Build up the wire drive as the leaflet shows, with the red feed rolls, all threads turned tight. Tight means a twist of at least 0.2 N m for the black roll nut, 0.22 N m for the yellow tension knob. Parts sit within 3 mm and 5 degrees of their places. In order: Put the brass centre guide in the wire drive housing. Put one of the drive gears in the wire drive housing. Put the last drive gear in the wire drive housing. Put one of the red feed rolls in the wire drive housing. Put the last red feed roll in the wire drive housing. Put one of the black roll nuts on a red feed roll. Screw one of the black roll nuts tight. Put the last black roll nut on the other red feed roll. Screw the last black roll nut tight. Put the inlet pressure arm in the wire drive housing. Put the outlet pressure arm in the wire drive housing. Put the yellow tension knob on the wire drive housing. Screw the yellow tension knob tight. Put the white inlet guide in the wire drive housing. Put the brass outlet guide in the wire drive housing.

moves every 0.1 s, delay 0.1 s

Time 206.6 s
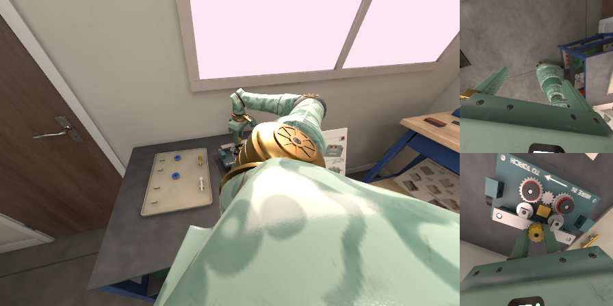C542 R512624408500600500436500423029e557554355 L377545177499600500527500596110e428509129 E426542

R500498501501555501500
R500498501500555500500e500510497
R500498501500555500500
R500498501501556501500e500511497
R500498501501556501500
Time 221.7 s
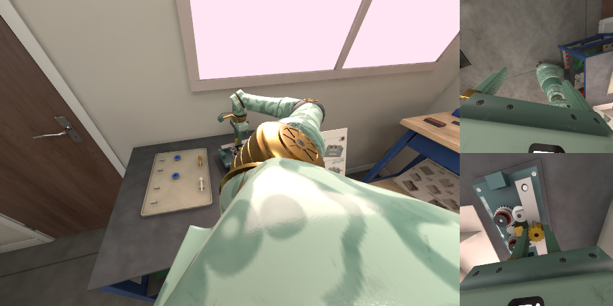C542 R511625408500600500474500596029e558556354 L377545177499600500527500596110e428509129 E426542

R501500499500553501500e500512497
R501499499500553500500
R501499499500554500500e499514496
R500499500500554501500
R500499500500554501500
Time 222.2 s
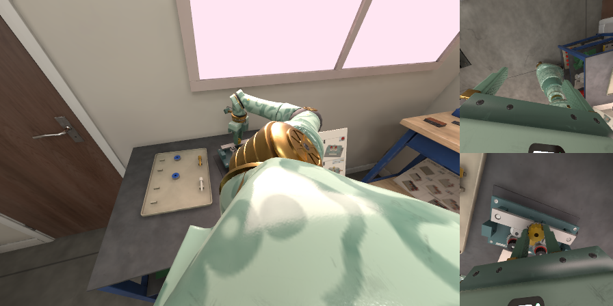C542 R511625408500600500565500576029e557562352 L377545177499600500527500596110e428509129 E426542

R500499500500542501500e498511497
R500499500500521500500
hold
hold
hold
R500499500500500500511
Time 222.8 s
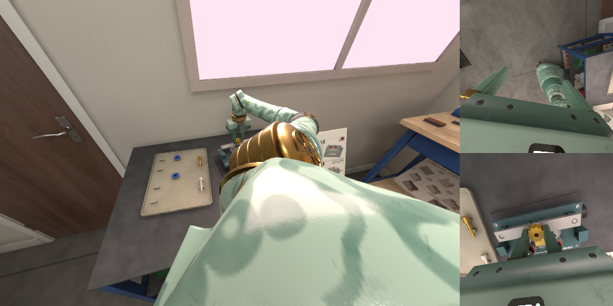C542 R511625408500600500593500537029e556566352 L377545177499600500527500596110e427509129 E426542

hold
hold
hold
R501500499500488500500
R501500499500466500500
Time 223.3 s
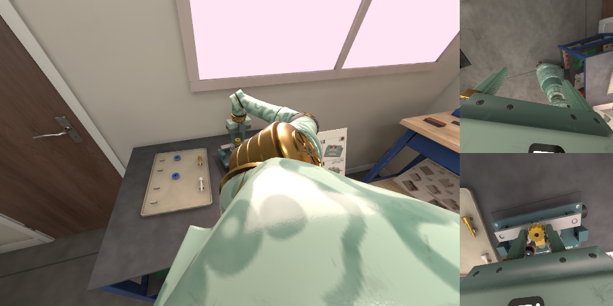C542 R511625408500600500592500538040e556566352 L377545177499600500527500596110e427509129 E426542

R501500499500450500500e503489502
R500500500500444500500
R500500500500444500500e502489502
R501499500500444500500
R501499500500444500500e502488502
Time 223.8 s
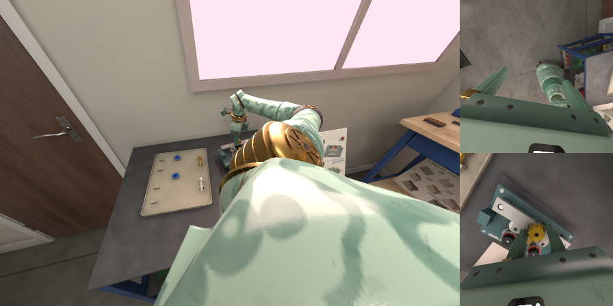C542 R511625408500600500525500597040e557560353 L377545177499600500527500596110e427509129 E426542

R501500499500444500500
R501500500501443499500e500492502
R500499500501443499500
R500500500500444500500
R501500500500445500500e500491502
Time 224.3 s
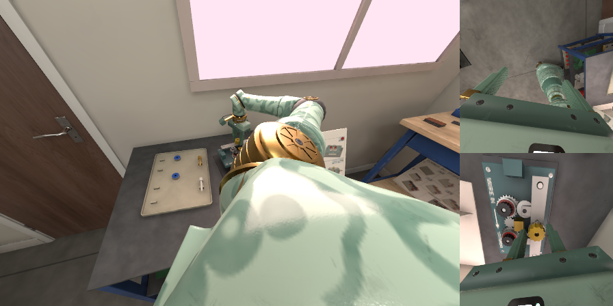C542 R512625408500600500430500571040e557555354 L377545177499600500527500596110e427509129 E426542

R501499501500444500500
R500499501500444500500e499496501
R500499501500444500500
R500500500500444500500
R500500500501443500500e499493502
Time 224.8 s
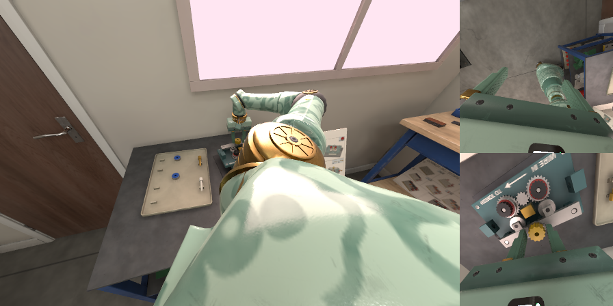C542 R512625408500600500403500478040e557551355 L377545177499600500527500596110e427509129 E426542

R500500500501443500500
R500499500500444500500e499495501
R500499500500444500500
R500500500500444500500e498497501
R500500500500444499500
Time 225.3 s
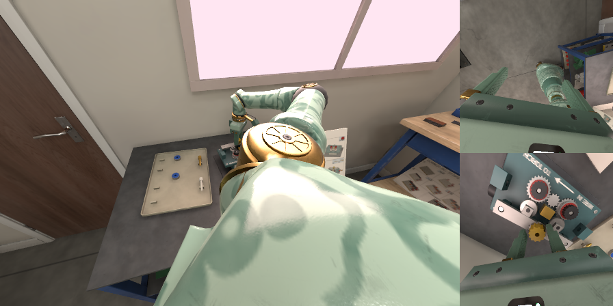C542 R512624408500600500470500405040e556547356 L377545177499600500527500596110e427509129 E426542

R499499500500444500500
R499500499500444500500e499496501
R500500499500444500500
R500500499500443500500e500498500
R500499500500444500500
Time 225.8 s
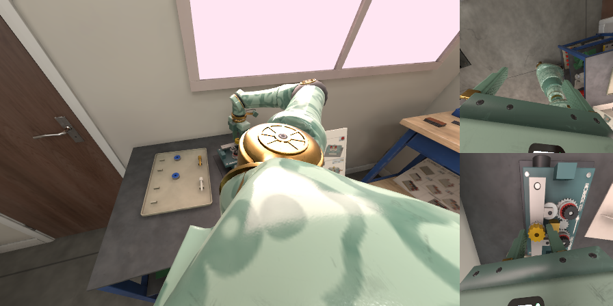C542 R511624408500600500566500425040e555544357 L377545177499600500527500596110e427509129 E426542

R500499500500444500500
R500500499500453500500e500497500
R500500499500469500500
R500499500500485500500
hold
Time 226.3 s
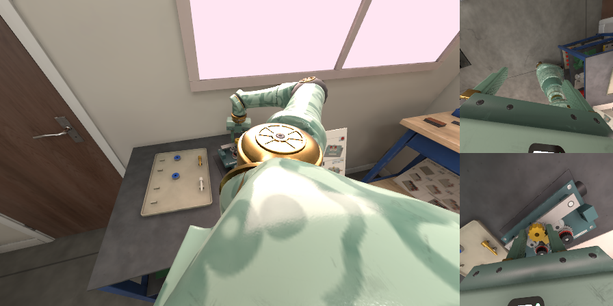C542 R511624408500600500600500494040e555543357 L377545177499600500527500596110e427509129 E426542

hold
R501500500500500500500
R501500500500500500460
hold
hold
hold
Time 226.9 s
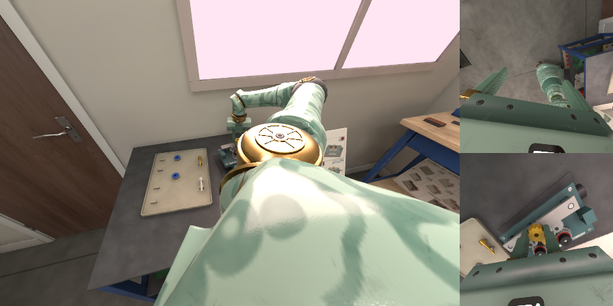C542 R511624408500600500600500496029e555543357 L377545177499600500527500596110e427509129 E426542

R499499500500512500500
R499499500500533500500
R499499500500549500500e502505499
R500500500500554500500
R500499501500554500500
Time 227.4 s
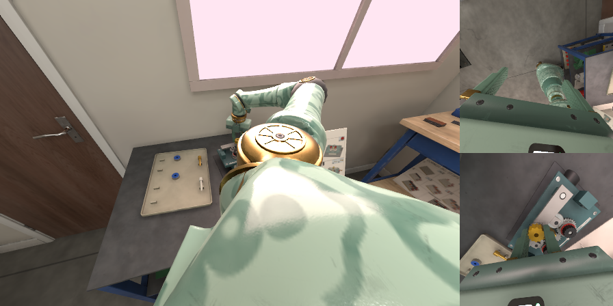C542 R511624408500600500590500456029e555543357 L377545177499600500527500596110e427509129 E426542

R500499501500554500500e502503499
R500499501500554500500
R500499501500555500500e502505500
R500499501500555500500
R500499501500554500500e502507498 Le500500500
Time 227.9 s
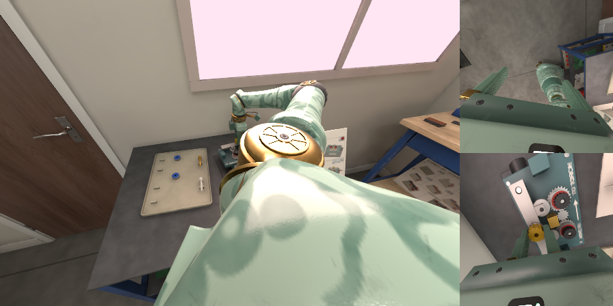C542 R512624408500600500512500401029e556545357 L377545177499600500527500596110e427509129 E426542

R501499501500554501500
R501499501500554501500
R501499501500555500500e502507497
R501499501500555500500
R501499501500555500500
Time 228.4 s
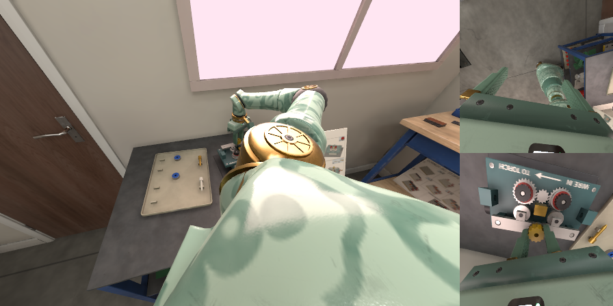C542 R512625408500600500423500436029e557549356 L377545177499600500527500596110e427509129 E426542

R502499500500555500500e502506498
R502499500500554500500
R501499500500555500500e502509497
R501499500500555500500
R501499500500555500500
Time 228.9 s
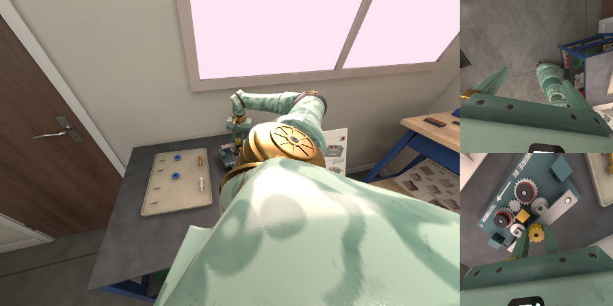C542 R512625408500600500404500529029e557552355 L377545177499600500527500596110e428509129 E426542

R501499500500554501500e502509497
R501499499500554501500
R501499499500554500500e501510497
R501499499500554500500
R501499499500555501500e500513497
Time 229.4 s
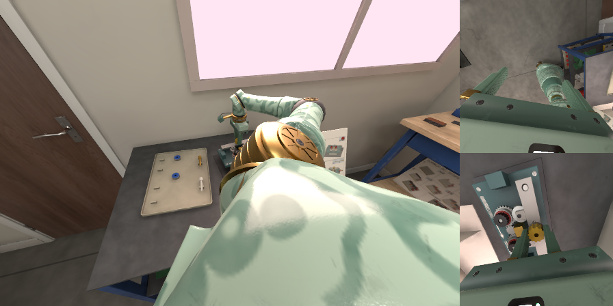C542 R511625408500600500473500596029e558556354 L377545177499600500527500596110e428509129 E426542

R501499499500555501500
R500499499500555500500
R499499500500555500500e498513497
R499499500500544500500
R499499500501523500500
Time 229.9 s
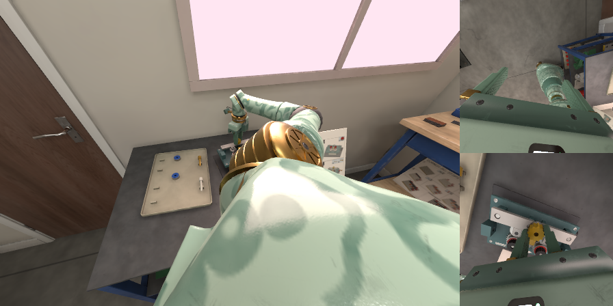C542 R511625408500600499565500576030e557562353 L377545177499600500527500596110e427509129 E426542

hold
hold
hold
R500499500500514500500
R500499500500527501500
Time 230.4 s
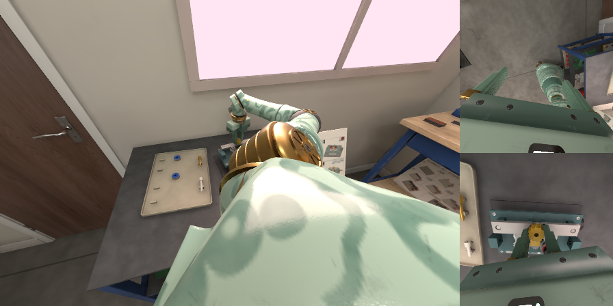C542 R511625408500600500579500561028e557564352 L377545177499600500527500596110e427509129 E426542

R500499499500521501500
R500499499500509500500
hold
hold
R500499499500501500510
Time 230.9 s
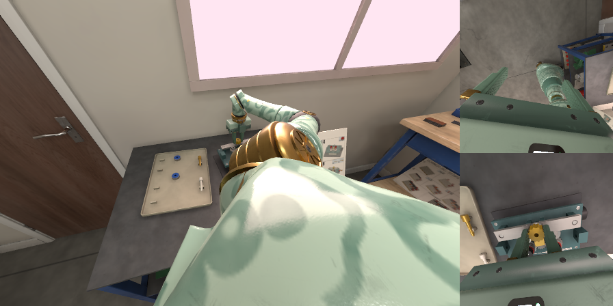C542 R511625408500600500592500539029e556565352 L377545177499600500527500596110e427509129 E426542

hold
hold
hold
hold
hold
R500489500
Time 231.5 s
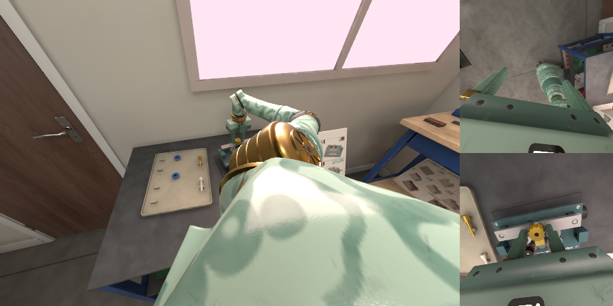C542 R511625408500600500592500538039e557565352 L377545177499600500527500596110e427509129 E426542

R499479498500497500500
R492477491500483500500e503491501
R484482483500468500500e503491501
R479489479500460499500e501491502
R477496477500457499500e500490503
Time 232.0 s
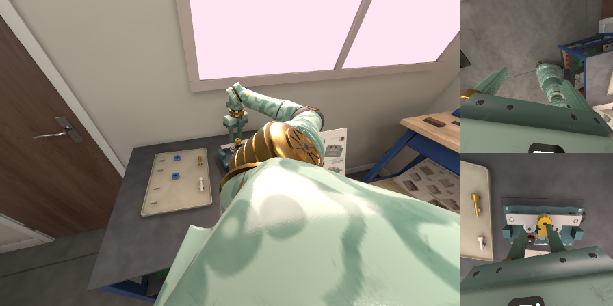C542 R506616403500600500576500565039e558561352 L377545177499600500527500596110e427509129 E426542

R477500477499456500500e497493504
R477502477499456500500
R477503477500456500500
R478504476500456500490
R478505477500456500500e492494506
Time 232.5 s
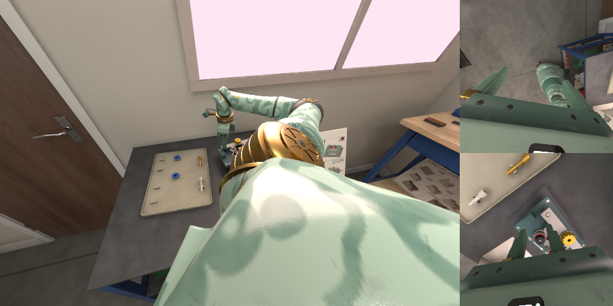C542 R494617391500600501505499600038e557556354 L377545177499600500527500596110e427509129 E426542

R477505477500456500500e490494507
R477505477500457500500e488493508
R478506477500457500500e487493508
R478507477499456500500e485491509
R478508477499456500500e483487510
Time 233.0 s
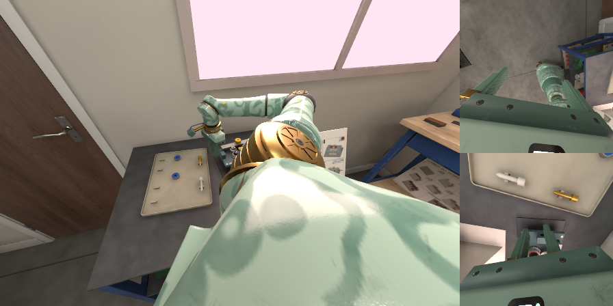C542 R482620379500600501432500573029e551552358 L377545177499600500527500596110e427509129 E426542

R477510476500456500500
R477511476500457501500
R478515477500457500500
R480519479500460500500
R486521485499473501500
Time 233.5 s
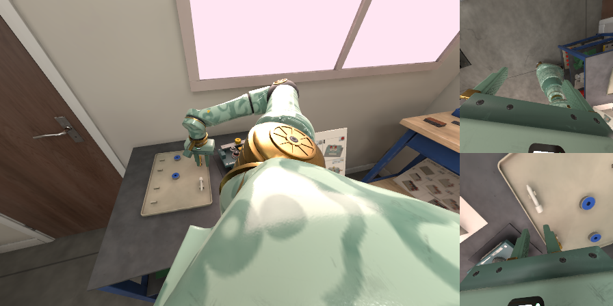C542 R470626367501600501400501501029e539546364 L377545177499600500527500596110e427509129 E426542

R493521492499486501500
R498513498
hold
hold
hold
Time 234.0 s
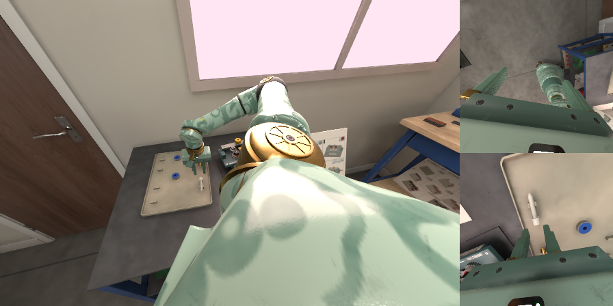C542 R467633364500600500402500482029e531545366 L377545177499600500527500596110e427509129 E426542

R500508499
R500517498
R500522498
R500522499
R500518500
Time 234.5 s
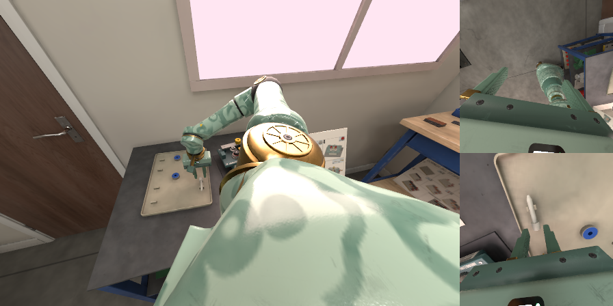C542 R467641363500600500402500482029e528545366 L377545177499600500527500596110e427509129 E426542

R501514500e493504500
R501507500e498505499
hold
R500499500
hold
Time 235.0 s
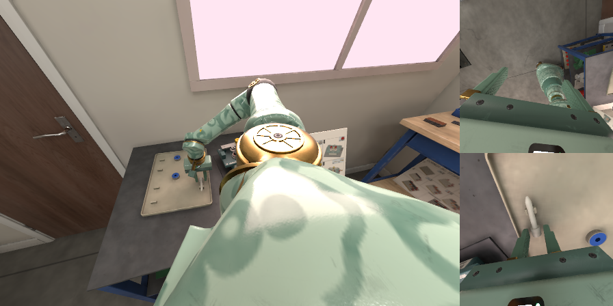C542 R467645364500600500402500482029e525546367 L377545177499600500527500596110e427509129 E426542

hold
hold
R500500500500500500471
hold
hold
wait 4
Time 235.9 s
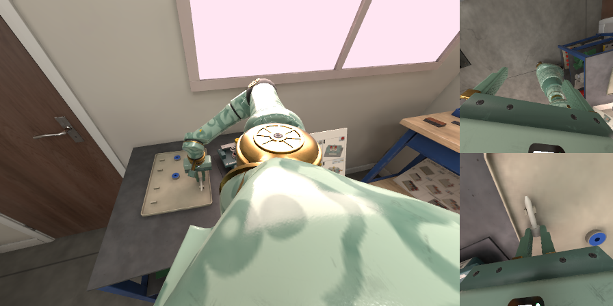C542 R467646364500600500402500482017e524546367 L377545177499600500527500596110e427509129 E426542

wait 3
R501488500
R501474500
R502460501500498500500
R502452503500493500500
R505451509500479499500
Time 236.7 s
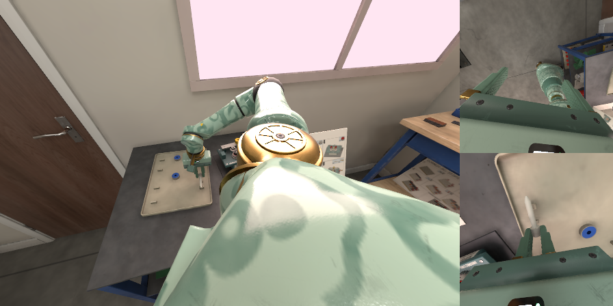C542 R467636364499600500402499481017e530545366 L377545177499600500527500596110e427509129 E426542

R509457514501465499500
R512469518501458499500
R513479519500454499500
R512486519500453499500e512500495
R512490519500454500500e511501496
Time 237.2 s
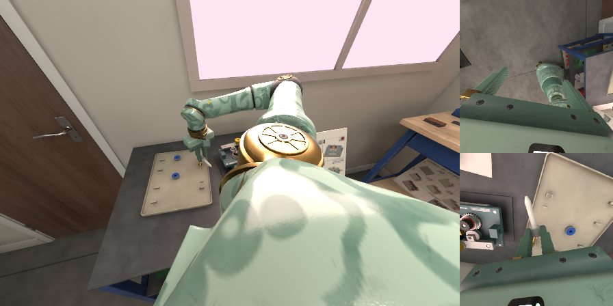C542 R472617371500600500430500429017e541543363 L377545177499600500527500596110e427509129 E426542

R512493519500454500500e509500497
R512496519501454500500e507499497
R512501518501454500500
R511506517500457500500
R508514512500469500500
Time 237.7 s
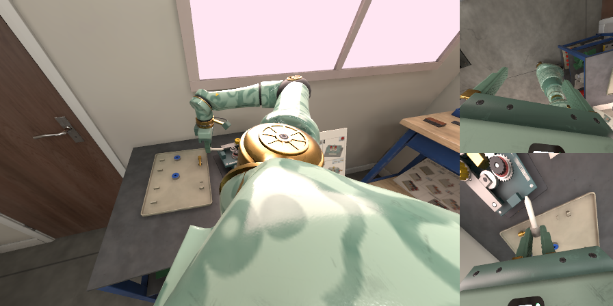C542 R478614381500600500506500400017e546543361 L377545177499600500527500596110e427509129 E426542

R504518507501483500500
R502513503
R501505501500498500500
hold
R500499499
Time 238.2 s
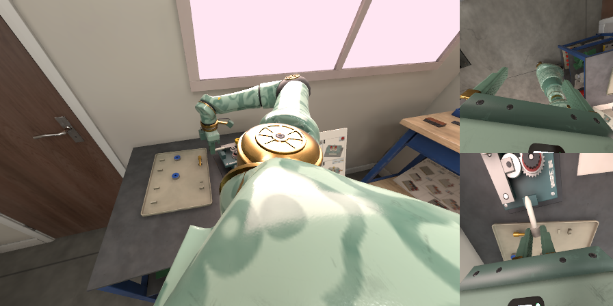C542 R480620384500600500537500407017e545543362 L377545177499600500527500596110e427509129 E426542

R499500499
R493505497500501499500
R487511495
R483517493501500499500
R484521493501500499500
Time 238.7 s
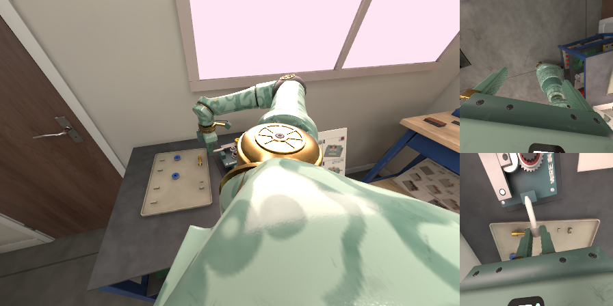C542 R477622383501600500536500407017e542543363 L377545177499600500527500596110e427509129 E426542

R489521496
R496520498
R501513500
R505506501
R507501503
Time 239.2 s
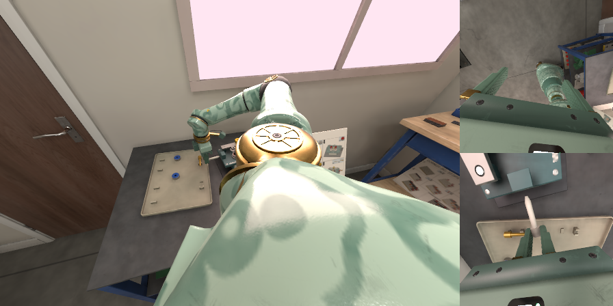C542 R473633382502600501536500407017e534544365 L377545177499600500527500596110e427509129 E426542

R509500503
R513499505
R518499507
R525500509
R523500509
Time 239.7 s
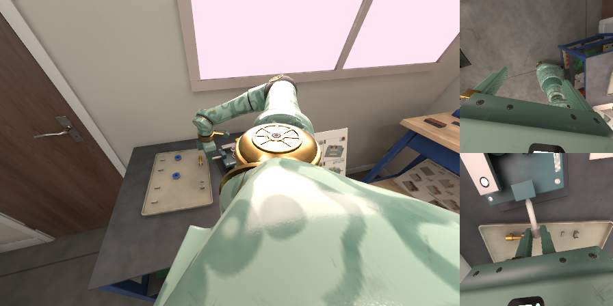C542 R478633384501600501536500407017e539544364 L377545177499600500527500596110e428509129 E426542

R519500507e513501495
R518500507e513502495 Le502497500
R515501505
R513501505500501499500
R508501503
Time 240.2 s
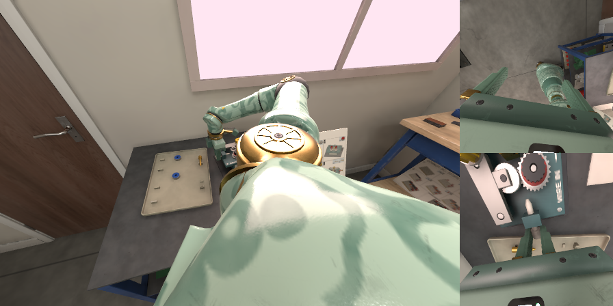C542 R487632387501600501536500407017e546544362 L377545177499600500527500596110e428508129 E426542

hold
hold
hold
R503502501500500500512
hold
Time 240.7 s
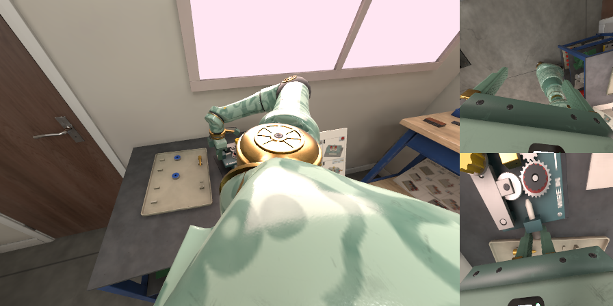C542 R488632388501600500536500407017e546543362 L377545177499600500527500596110e428508129 E426542

R502501501
hold
hold
R498499499
R497499498500500501500
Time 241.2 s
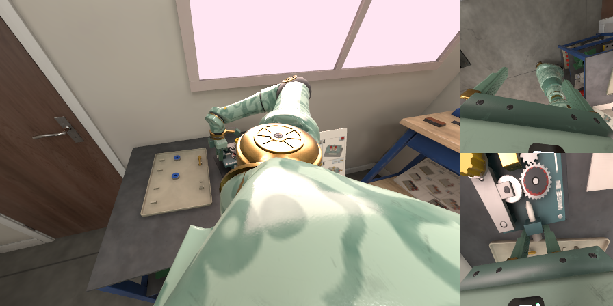C542 R489633388501600500536500407029e546543361 L377545177499600500527500596110e428508129 E426542

hold
hold
R500499500
R500499500500500500471
R500500500
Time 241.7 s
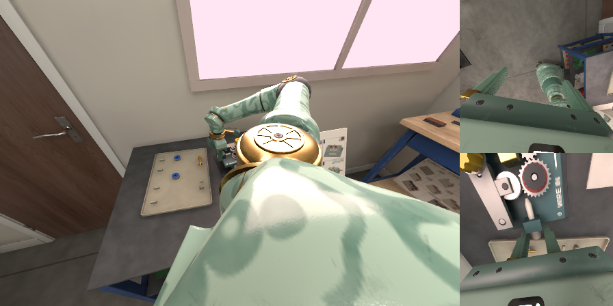C542 R488632387501600500536500407029e546543361 L377545177499600500527500596110e428508129 E426542

R500500500
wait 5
R500501500
hold
hold
R503501501
R506502502
R506502502
